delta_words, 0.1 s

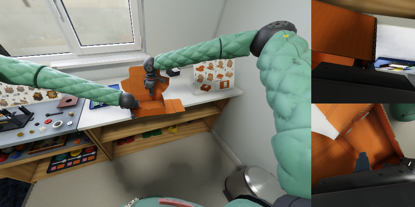R -29 451 588, -1 100 2, -28 1 -96, 0. L -171 529 540, -8 79 61, -99 1 -14, 8. Base. Camera 1347, 0 68 73, 100 0 0

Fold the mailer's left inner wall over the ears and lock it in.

R left 51 away 5 cw 23 tipleft 1 L left 2 down 5 tipnear 1 close 3 B500500499
